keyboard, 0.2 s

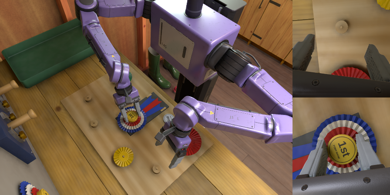R -60 774 442, 20 91 -37, -88 0 -48, 50. L 72 724 258, -27 92 -29, -44 15 88, 89. Base. Camera 836, 0 82 57, 100 0 0

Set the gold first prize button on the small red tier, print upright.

R> f3 x10
